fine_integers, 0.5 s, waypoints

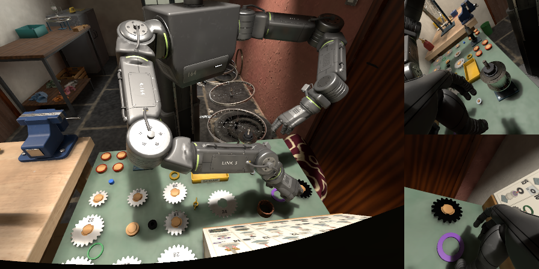R 524 17 855, -11 18 -98, 87 49 -1, 39, tips 13 4 97, 13 75 98, 5 37 62, -9 34 55, -18 33 50. L 398 137 963, -7 2 -100, 36 93 0, 42, tips 13 -12 105, 20 -67 106, 6 -67 106, -8 -34 53, -18 -33 47. Base. Camera 637 -395 1404, -60 44 -66, 59 80 0
52352,1682,85452,-14897,-25491,-1492,3941,1250,397,9651,1272,7528,9777,548,3668,6240,-870,3378,5536,-1811,3262,4995,39756,13737,96299,-5602,-30155,-172,4249,1297,-1170,10455,2005,-6657,10554,550,-6700,10570,-821,-3443,5311,-1818,-3288,4733,0,0,0

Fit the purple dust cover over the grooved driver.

52464,2508,84656,-14761,-25634,-1595,3880,1239,382,9637,1200,7512,9828,543,3681,6178,-881,3384,5485,-1758,3288,4833,46761,18629,93057,-2516,-30004,-136,4177,1306,-1223,10454,2003,-6676,10555,546,-6707,10566,-819,-3343,5569,-1728,-3285,4864,9,2,1
